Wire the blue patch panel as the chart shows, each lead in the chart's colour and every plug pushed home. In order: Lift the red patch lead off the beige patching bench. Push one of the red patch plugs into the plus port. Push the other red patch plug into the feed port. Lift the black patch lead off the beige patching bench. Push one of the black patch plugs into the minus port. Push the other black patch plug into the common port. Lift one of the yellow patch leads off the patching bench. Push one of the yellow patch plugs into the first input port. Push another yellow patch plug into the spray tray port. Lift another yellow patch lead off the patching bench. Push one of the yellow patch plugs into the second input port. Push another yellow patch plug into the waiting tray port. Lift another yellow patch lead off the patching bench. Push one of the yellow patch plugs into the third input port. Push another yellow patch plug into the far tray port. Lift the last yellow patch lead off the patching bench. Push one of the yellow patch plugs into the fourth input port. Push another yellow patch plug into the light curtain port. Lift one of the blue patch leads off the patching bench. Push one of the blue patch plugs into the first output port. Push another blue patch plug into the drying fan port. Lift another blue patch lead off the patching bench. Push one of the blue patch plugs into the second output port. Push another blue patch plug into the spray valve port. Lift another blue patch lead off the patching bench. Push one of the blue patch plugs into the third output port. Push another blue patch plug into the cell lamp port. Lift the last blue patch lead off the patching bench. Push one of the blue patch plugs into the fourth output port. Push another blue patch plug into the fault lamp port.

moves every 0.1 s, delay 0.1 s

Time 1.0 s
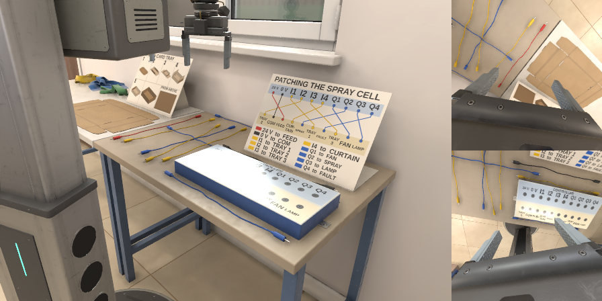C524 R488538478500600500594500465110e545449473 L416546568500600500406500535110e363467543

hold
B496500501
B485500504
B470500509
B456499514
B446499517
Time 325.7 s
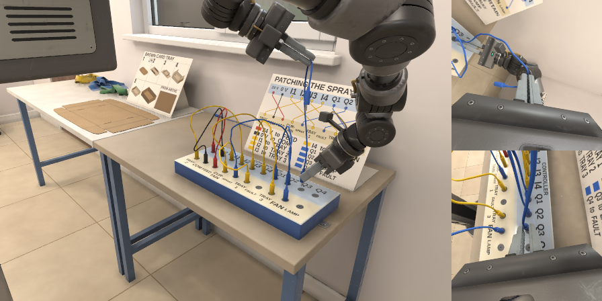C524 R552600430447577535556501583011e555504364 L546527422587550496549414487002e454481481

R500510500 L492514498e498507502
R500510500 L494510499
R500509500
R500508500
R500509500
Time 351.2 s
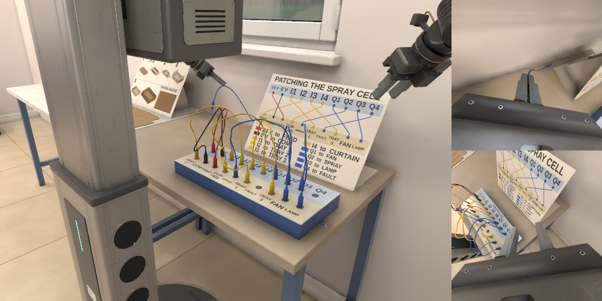C524 R592545429482576562596500527036e589478327 L499571589577563510522488403002e399491567

L499443500491489497500
L500443501490489497500e482476496
L501445501490489497500e486475497
L501443501490489497500
L501445501490489497500
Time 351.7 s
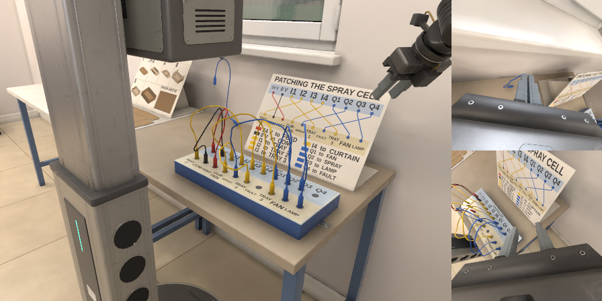C524 R592546429482576562596500527036e589478327 L499543589578561515539471413002e388478565

L501444501490489497500
L500450501491490498500
L500457501493491498500
L501469501495494499500
L501480501497496499500
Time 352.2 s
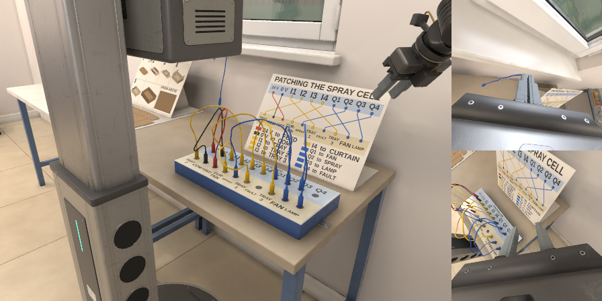C524 R592545429482576562596500527036e589478327 L499518590578560520552457426002e384470563

L500490501498498499500
hold
hold
L500500500
hold
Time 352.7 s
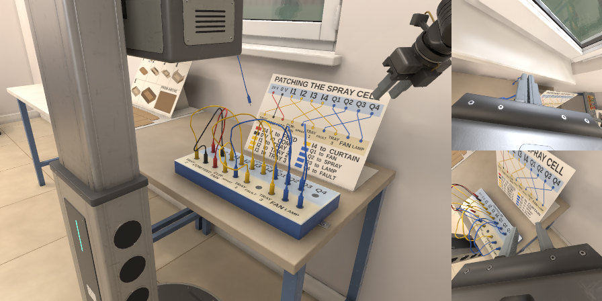C524 R592545429482576562596500527036e589478327 L499514590578559520553455428002e384468563

hold
hold
hold
hold
hold
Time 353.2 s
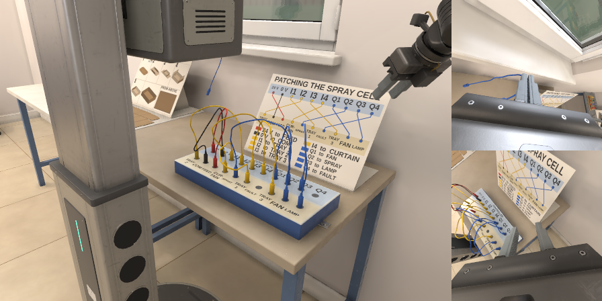C524 R592545429482576562596500527036e589478327 L499514590578560520553455428002e384468563

hold
B499500500
B493500500
B481500500
B467500500
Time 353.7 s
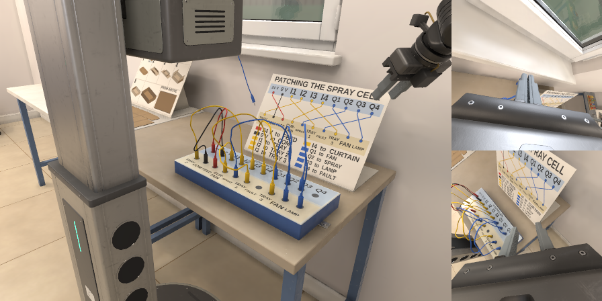C524 R592546429482577562596501527036e589478327 L498515589578560520553455428002e383468562

B455500500
B447500499
B439500499
B435500499
B432500499
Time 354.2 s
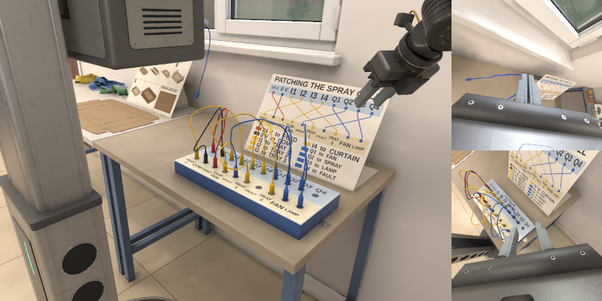C524 R573546409482576562596500527036e573478310 L480514570578560520553455428002e367468545

B435500499
B439500499
B446500500
B455500500
B466500500
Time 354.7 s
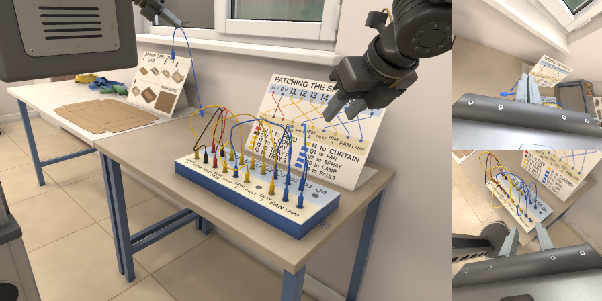C524 R551545386483576562596500527036e550478286 L458514547578559520553455428002e345468522

B479500500
hold
hold
hold
hold
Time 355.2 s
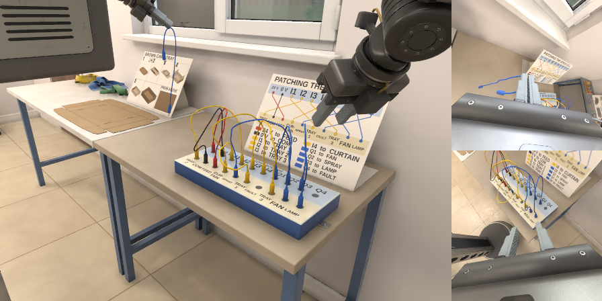C524 R546546381482576562596500527036e543478279 L454514542578560520553455428002e339468515

hold
hold
hold
hold
hold
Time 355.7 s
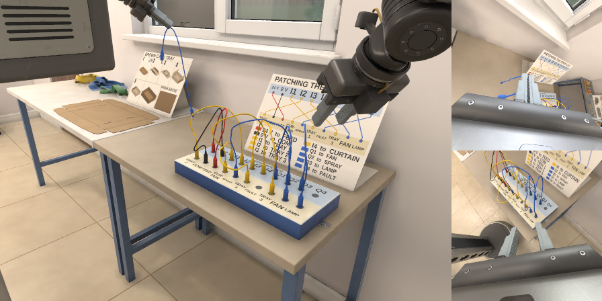C524 R546545382482576562596500527036e543478280 L454514542578559520553455428002e339468516

hold
hold
hold
hold
hold
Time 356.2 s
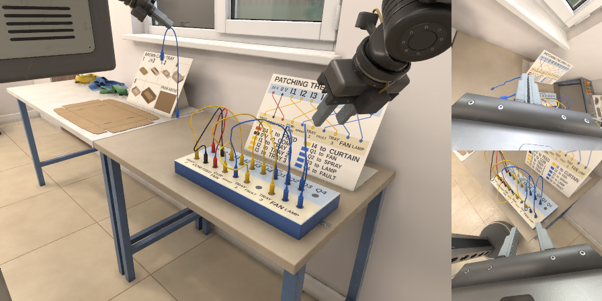C524 R546545382482576562596500527036e543478280 L454514542578559520553455428002e339468516

hold
hold
hold
hold
hold
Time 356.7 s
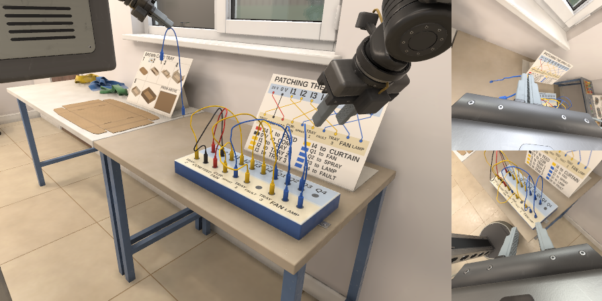C524 R546545382482576562596500527036e543478280 L454514542578560520553455428002e339468516

hold
hold
hold
hold
hold
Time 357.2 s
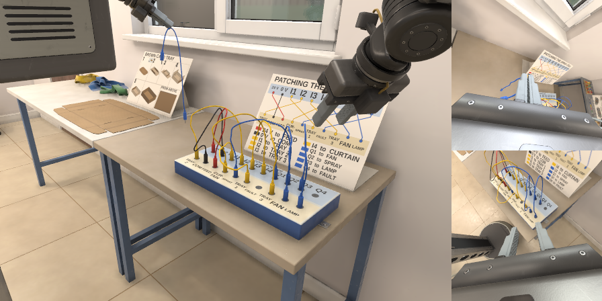C524 R546545382482576562596500527036e543478280 L454514542578560520553455428002e339468516

hold
hold
hold
hold
hold
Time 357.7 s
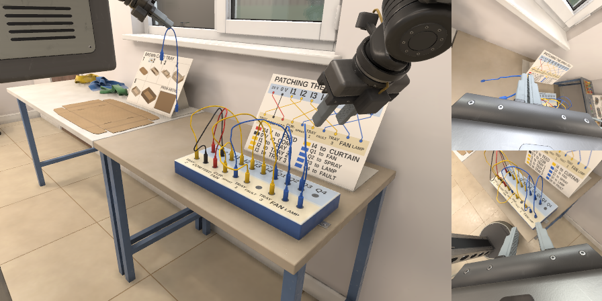C524 R546546382482576562596500527036e543478280 L454514542578560520553455428002e339468516

hold
hold
hold
hold
hold
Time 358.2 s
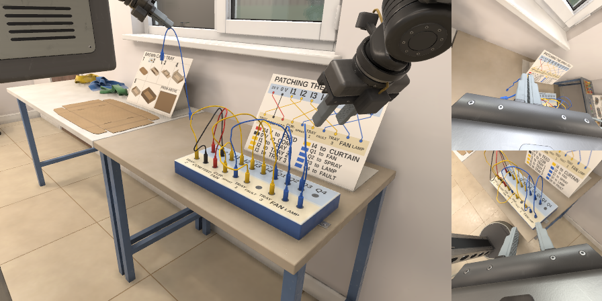C524 R546546382482576562596500527036e543478280 L454514542578560520553455428002e339468516

hold
hold
hold
hold
hold
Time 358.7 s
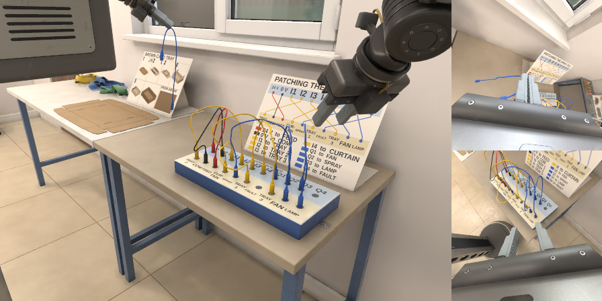C524 R546546382482576562596500527036e543478280 L454514542578560520553455428002e339468516

hold
hold
hold
hold
hold
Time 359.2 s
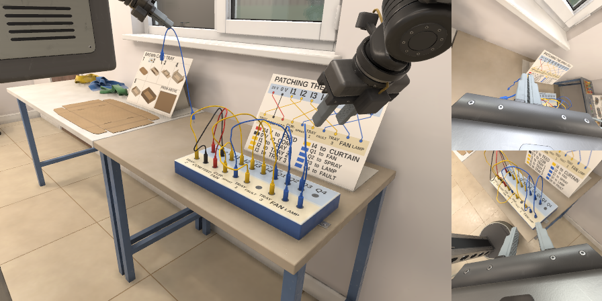C524 R546546382482576562596500527036e543478280 L454514542578560520553455428002e339468516

hold
hold
hold
hold
hold
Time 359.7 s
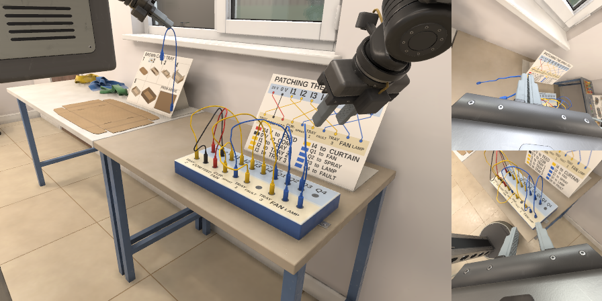C524 R546546382482576562596500527036e543478280 L454514542578560520553455428002e339468516

hold
hold
hold
hold
hold
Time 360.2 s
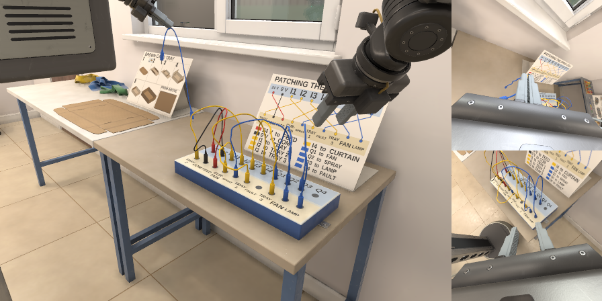C524 R546546382482576562596500527036e543478280 L454514542578560520553455428002e339468516

hold
hold
hold
hold
hold
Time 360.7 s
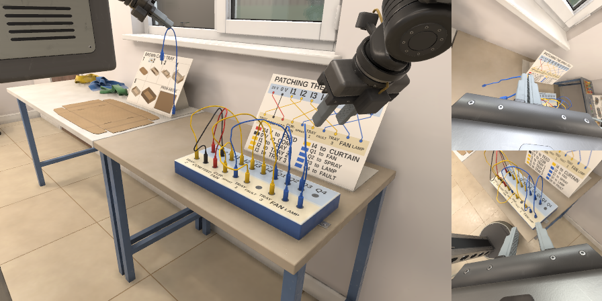C524 R546546382482576562596500527036e543478280 L454514542578560520553455428002e339468516

hold
hold
hold
hold
hold
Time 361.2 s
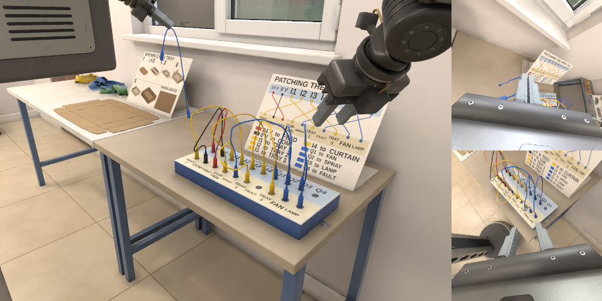C524 R546546382482576562596500527036e543478280 L454514542578560520553455428002e339468516

hold
hold
hold
hold
hold
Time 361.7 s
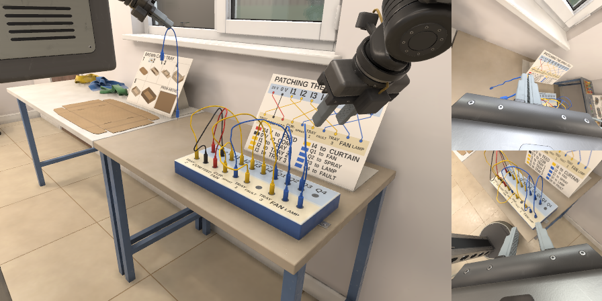C524 R546546382482576562596500527036e543478280 L454514542578560520553455428002e339468516

hold
hold
hold
hold
hold
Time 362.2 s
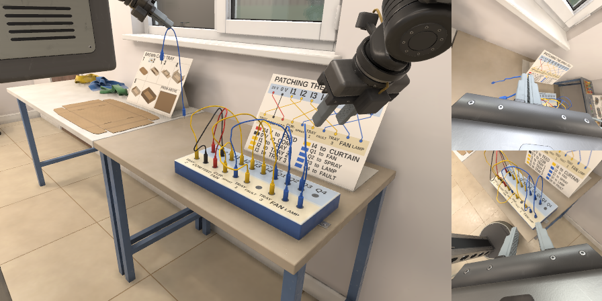C524 R546546382482576562596500527036e543478280 L454514542578560520553455428002e339468516

hold
hold
hold
hold
hold
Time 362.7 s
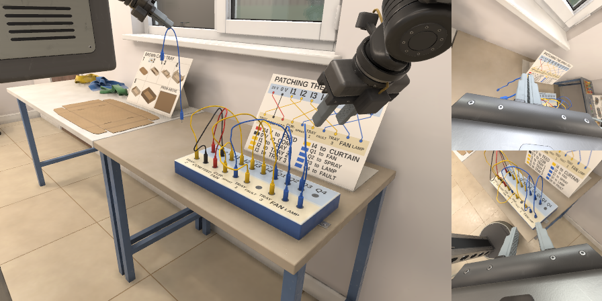C524 R546546382482576562596500527036e543478280 L454514542578560520553455428002e339468516

hold
hold
hold
hold
hold
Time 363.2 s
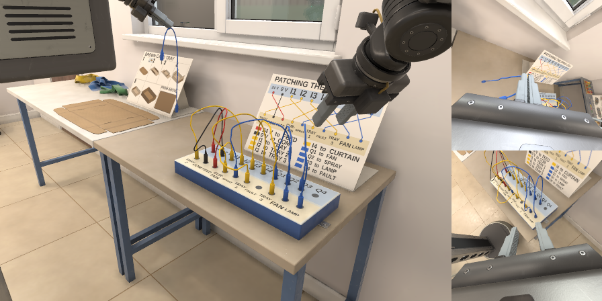C524 R546546382482576562596500527036e543478280 L454514542578560520553455428002e339468516

hold
hold
hold
hold
hold
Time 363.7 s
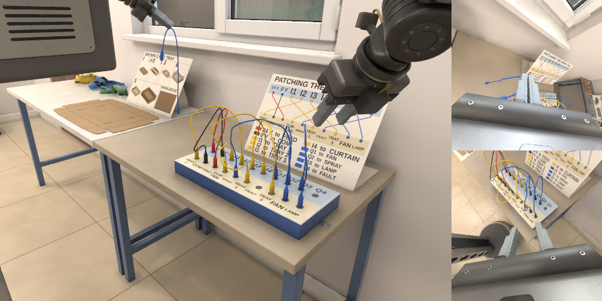C524 R546546382482576562596500527036e543478280 L454514542578560520553455428002e339468516

hold
hold
hold
hold
hold
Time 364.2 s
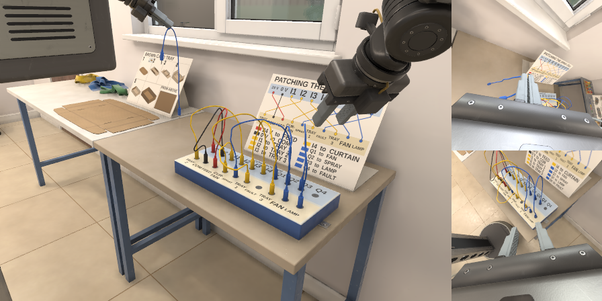C524 R546546382482576562596500527036e543478280 L454514542578560520553455428002e339468516

hold
hold
hold
hold
hold
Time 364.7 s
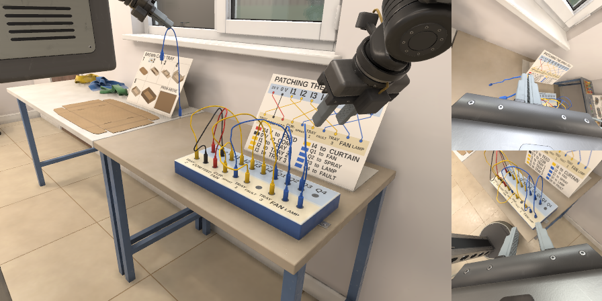C524 R546546382482576562596500527036e543478280 L454514542578560520553455428002e339468516

hold
hold
hold
hold
hold
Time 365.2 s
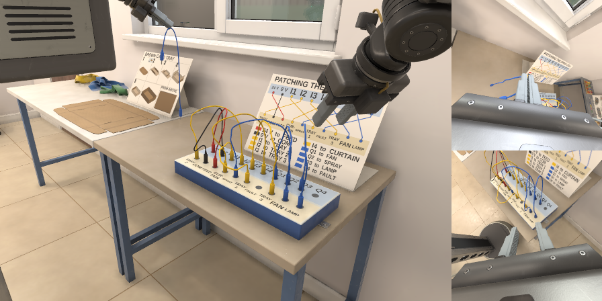C524 R546546382482576562596500527036e543478280 L454514542578560520553455428002e339468516

hold
hold
hold
hold
hold
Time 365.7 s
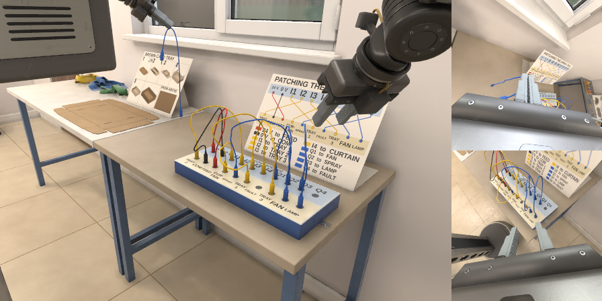C524 R546546382482576562596500527036e543478280 L454514542578560520553455428002e339468516

hold
hold
hold
hold
hold
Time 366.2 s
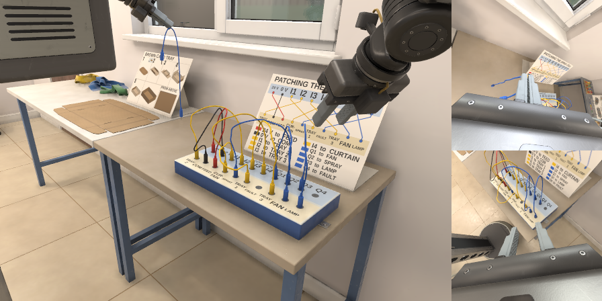C524 R546546382482576562596500527036e543478280 L454514542578560520553455428002e339468516

hold
R504500504500498500500 L504496498
R510500509500496500500 L508492495499501500500
R519501517500493500500 L516486490499502499500
R526502523500490500500 L523481486498502499500
R534502530500487500500 L529475482498502499500
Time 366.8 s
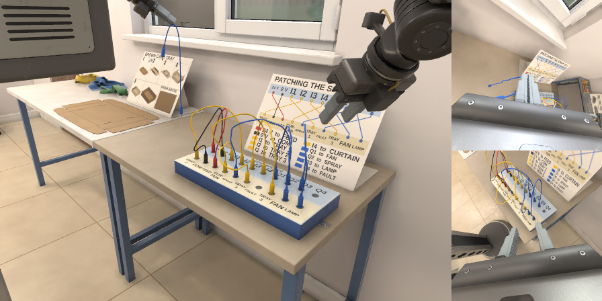C524 R553546388477576560593500536036e549478288 L459509539579559517551453428002e343466517

R539502534500485500500 L533472478497503499500
R540503535500484500500 L535474475497504498500
R539505536500484500500e523493569 L537476472497504498500e532482505
R536510535499483499500 L538480468497504498500
R532515532499483499500 L538484465497504498500
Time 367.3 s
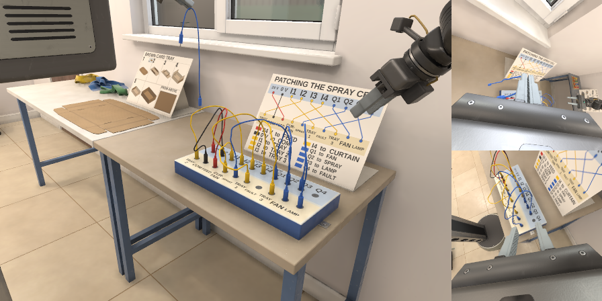C524 R571547403462576553581501558036e560477313 L475498527581558511546449428002e355460520

R522526527500483499500 L539489460497504498500
R512535522500484499500 L540494458497504498500
R500544517500485499500 L540498455497504498500e542493500
R491546514500488499500 L538501454497504498500e542494498
R484545512499492499500 L538502453497504497500e543496496
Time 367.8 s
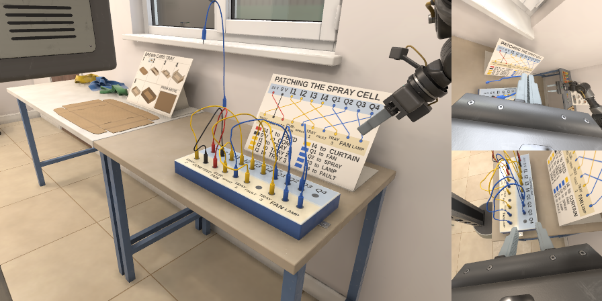C524 R577566416448576539560500580036e561483355 L497494505583555501539443428001e379454520

R482538510499495499500 L537503453497504497500
R485526508 L537503454497504498500
R490517505 L538503454497504498500
R495508503 L538503454497504498500
L537504454497504498500e545503486
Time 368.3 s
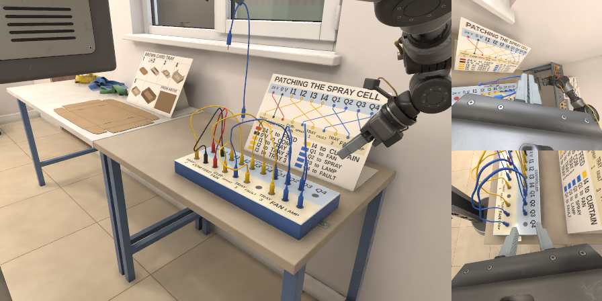C524 R570578420447577536556500583036e559491360 L515496483585553493532438428001e398454517

L537503455497504498500e545502483
R500499500 L537504454497504498500e546504480
L537504455496504498500e545507478
L537504455496504498500
L537507457497503498500
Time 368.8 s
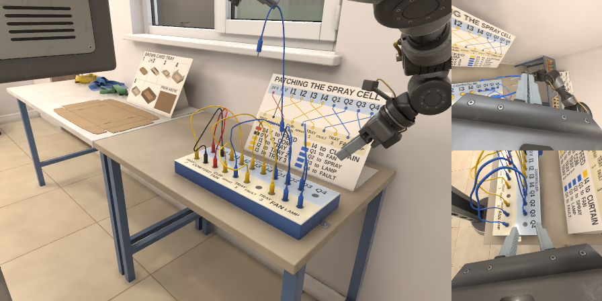C524 R570578420447577536556500583036e559491360 L536498458585549483525433430001e426457506

L536509457497503497500
L533513458498503498500
L527516461498502498500e532515474
L520519463e528514475
L514521465499501499500e521515479
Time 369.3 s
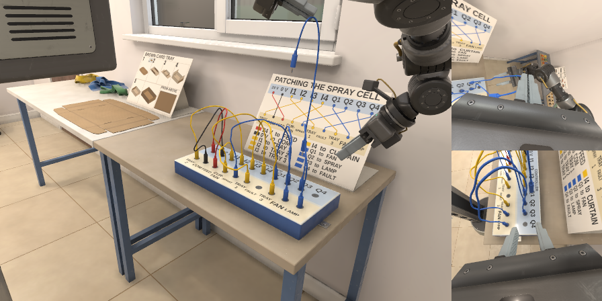C524 R571578420447577536556500583036e559491360 L551504439586546478520430432001e441463495

L508520469
L505516474
L503512481
L502508488
L500503494
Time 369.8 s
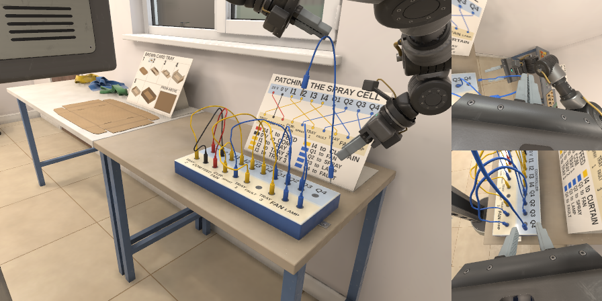C524 R571578420447577536556500583036e559491360 L555513425586546477519429432001e450470486

L499501498
hold
hold
hold
hold
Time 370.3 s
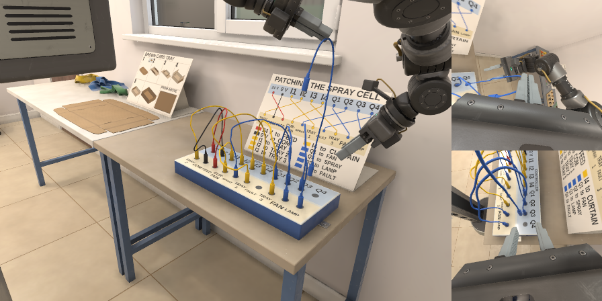C524 R570578420447577536556500583036e559491360 L555513424586546477519429432001e451470485

hold
hold
hold
hold
hold
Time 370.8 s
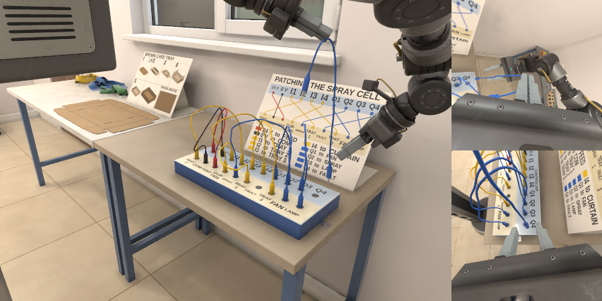C524 R570578420447577536556500583036e559491360 L555513424586546477519429432001e451470485

hold
hold
hold
hold
hold
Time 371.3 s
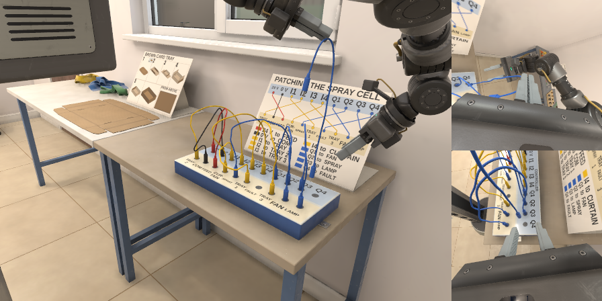C524 R570578420447577536556500583036e559491360 L555513424586546477519429432001e451470485

hold
hold
hold
hold
hold
